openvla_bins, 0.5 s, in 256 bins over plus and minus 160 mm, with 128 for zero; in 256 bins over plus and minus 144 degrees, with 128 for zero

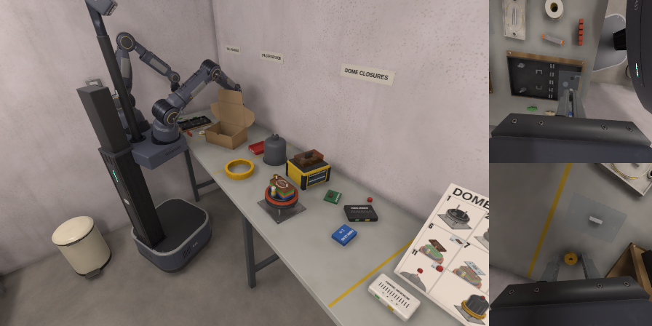R -52 -311 1718, 7 84 54, -87 -21 44, 41. L -436 -360 1635, 6 84 54, -83 34 -43, 5. Base. Camera 1548, -7 -84 -54

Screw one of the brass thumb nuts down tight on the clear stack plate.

128 128 128 128 128 128 2 128 128 128 128 128 128 1 128 128 128
